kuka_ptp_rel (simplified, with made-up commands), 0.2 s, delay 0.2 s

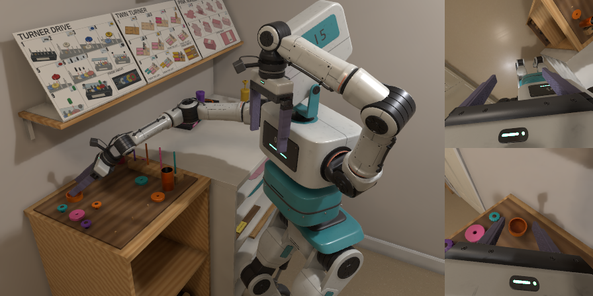R joints 85 43 -94 65 47 -48 -119, 758 -410 64, 72 -25 -64, -33 -94 0, 76. L joints 162 29 -108 91 -27 109 -117, 275 133 425, 0 0 -100, 0 -100 0, 128. Torso joints 318. Base. Camera 755 893 876, -37 -80 -48, -91 42 0

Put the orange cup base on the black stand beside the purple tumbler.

R: PTP_REL {A1 -1.28, A2 -1.46, A3 -0.01, A4 -3.03, A5 -0.04, A6 1.87, A7 -0.42}
